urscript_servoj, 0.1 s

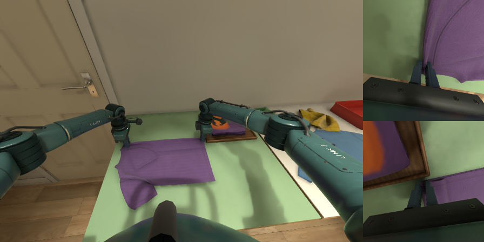R joints 73 18 -90 49 82 -75 -58, 594 -171 804, 0 1 -100, -100 0 0, 12. L joints 73 25 -92 52 -97 74 -62, 591 227 804, 0 1 -100, -100 0 0, 10. Torso joints 405. Base. Head -6 40. Camera 114 -8 1343, 76 -7 -65, -10 -100 0
servoj([1.2736, 0.3220, -1.5764, 0.8584, 1.4228, -1.3064, -1.0110]) # right
rq_move(227) # right
servoj([1.2819, 0.4356, -1.6003, 0.9018, -1.6967, 1.2965, -1.0796]) # left
rq_move(231) # left
set_torso([0.405])
set_base([0.000, 0.000, 0.0000])
set_head([-0.0982, 0.7010])

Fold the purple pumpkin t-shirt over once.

servoj([1.2747, 0.3144, -1.5724, 0.8429, 1.4258, -1.3074, -1.0197]) # right
rq_move(206) # right
servoj([1.2837, 0.4276, -1.5988, 0.8888, -1.6947, 1.2982, -1.0856]) # left
rq_move(206) # left
set_head([-0.0982, 0.7021])
